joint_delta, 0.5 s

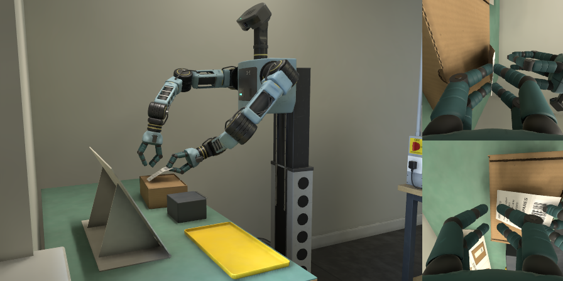R joints 92 5 -120 68 -88 57 65, 561 -19 159, 21 0 -98, -98 1 -21, 13, tips 19 -15 131, 19 14 131, -19 15 131, -19 -14 131. L joints 46 13 -105 95 -27 -88 -73, 468 -17 133, 94 -1 -34, 34 0 94, 0, tips 19 7 130, 19 -5 130, -19 -7 131, -19 4 131. Torso joints 822. Base. Camera 815 1548 456, -32 -94 -13, -95 32 -1

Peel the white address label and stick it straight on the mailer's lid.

R428467479430476458488501t500500500i500500500m500499500r500500500 L499493484473498515522500t500492496i500513493m500517491r500484491 B500500500
